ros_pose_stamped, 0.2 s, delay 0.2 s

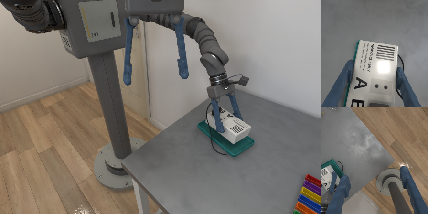R 675 -165 352, 4 -4 -100, -50 -86 1, 110. L 749 135 72, 50 -8 -86, -19 -98 -2, 87. Camera 934 -385 511, -60 54 -59, 67 74 -2
right_pose: {position: {x: 0.6752, y: -0.1652, z: 0.3522}, orientation: {x: 0.965, y: -0.260, z: 0.023, w: 0.013}}
right_gripper: {position: 0.1101}
left_pose: {position: {x: 0.7495, y: 0.1346, z: 0.0718}, orientation: {x: 0.961, y: -0.093, z: 0.261, w: 0.016}}
left_gripper: {position: 0.0875}

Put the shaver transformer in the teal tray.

right_pose: {position: {x: 0.6748, y: -0.1653, z: 0.3524}, orientation: {x: 0.965, y: -0.260, z: 0.023, w: 0.013}}
left_pose: {position: {x: 0.7487, y: 0.1339, z: 0.0640}, orientation: {x: 0.960, y: -0.093, z: 0.263, w: 0.017}}
left_gripper: {position: 0.0777}
